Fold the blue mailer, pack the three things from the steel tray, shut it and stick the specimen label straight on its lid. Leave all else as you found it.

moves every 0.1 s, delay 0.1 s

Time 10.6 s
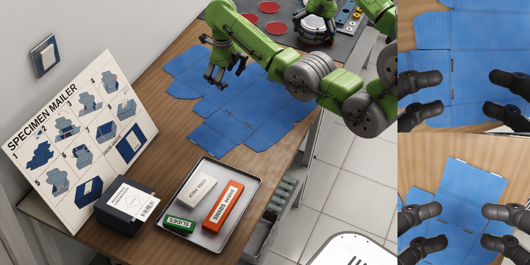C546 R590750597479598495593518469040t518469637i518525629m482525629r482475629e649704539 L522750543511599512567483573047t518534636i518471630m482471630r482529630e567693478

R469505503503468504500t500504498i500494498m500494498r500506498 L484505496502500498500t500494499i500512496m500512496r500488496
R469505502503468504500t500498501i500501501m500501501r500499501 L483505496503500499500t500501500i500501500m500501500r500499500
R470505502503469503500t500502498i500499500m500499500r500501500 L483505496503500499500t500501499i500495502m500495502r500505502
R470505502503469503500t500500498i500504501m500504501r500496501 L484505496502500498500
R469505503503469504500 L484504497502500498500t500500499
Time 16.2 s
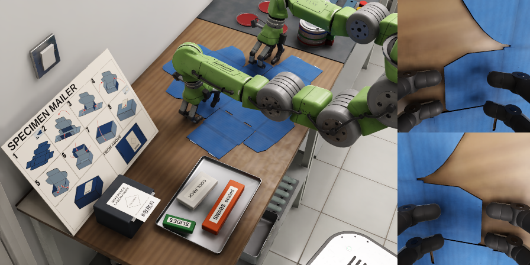C546 R557781599482597481565526571044t518470630i518530630m482530630r482470630e623710557 L505781541517597519565474571045t518530631i518470630m482470630r482530631e553711480

R497498493 L507498504
R497492494 L505492503
R497485494499500501500m500498500 L505485503501500499500i500503500m500503500
R496480493i500496499 L505480504
R496481492499500501500i500494499m500494499 L507480505501500499500i500506499m500506499
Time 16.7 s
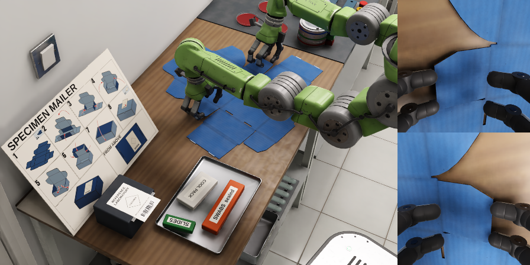C546 R556777597482597481565526571049t518470630i518535632m482535632r482470630e623709555 L507777543518596520565473571049t518530631i518466632m482465632r482530631e554711480

R494482490498500501500 L510482507501500499500i500507499m500507499
R492484488498500501500i500492498m500492498 L511485509502500498500i500508498m500508498
R490487486i500491498m500491498 L512487511i500508498m500509498
R489491485498500501500t500503500i500497500m500497500r500503500 L514490513t500497500i500503500m500503500r500497500
R488494484t500504500i500497500m500497500 L515493514501500498500t500495499i500504500m500504500r500495498
